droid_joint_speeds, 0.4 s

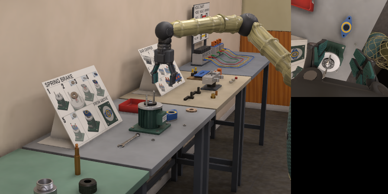R joints 134 43 57 97 -60 -87 -34, 742 -248 206, 0 0 -100, -98 22 0, 74. Torso joints 490. Camera 414 1890 680, 18 -95 -25, -98 -19 0

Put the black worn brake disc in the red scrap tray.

[-0.14, -0.35, 0.08, -0.24, 0.09, 0.07, 0.09, 0.34, 0.000]
